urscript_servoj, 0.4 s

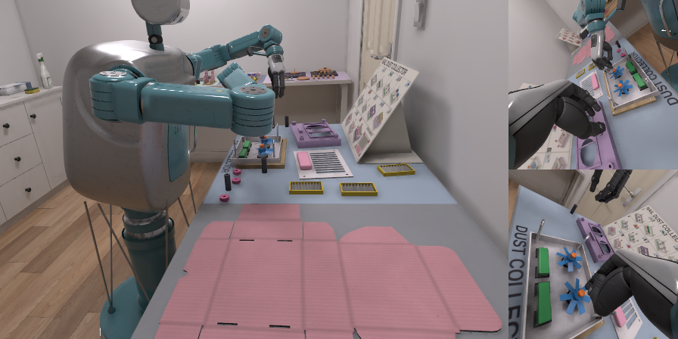R joints 97 7 -86 121 51 -83 69, 394 101 81, 0 0 -100, 71 71 0, 0, tips 21 44 80, 17 48 124, 7 43 75. L joints 88 86 -56 114 120 -77 -42, 431 334 168, 1 0 -100, -34 94 0, 22, tips 15 -28 125, 24 -66 126, 7 -66 125. Torso joints 169. Base. Camera 513 -970 418, -13 91 -39, 99 11 -6
servoj([1.7004, 0.1210, -1.5000, 2.1100, 0.8842, -1.4449, 1.1980]) # right
rq_move(255) # right
set_thumb([0.021, 0.044, 0.080]) # right
set_index([0.017, 0.048, 0.124]) # right
set_middle([0.007, 0.043, 0.075]) # right
servoj([1.5294, 1.5068, -0.9843, 1.9924, 2.0955, -1.3409, -0.7266]) # left
rq_move(195) # left
set_thumb([0.015, -0.028, 0.125]) # left
set_index([0.024, -0.066, 0.126]) # left
set_middle([0.007, -0.066, 0.125]) # left
set_torso([0.169])
set_base([0.000, 0.000, 0.0000])

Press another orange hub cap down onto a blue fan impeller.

servoj([1.7251, -0.0801, -1.5093, 1.8940, 0.8895, -1.4262, 1.1947]) # right
set_index([0.017, 0.049, 0.124]) # right
servoj([1.5333, 1.5065, -0.9809, 1.9928, 2.0969, -1.3451, -0.7233]) # left
rq_move(194) # left
set_torso([0.167])
set_base([0.000, 0.000, 0.0001])
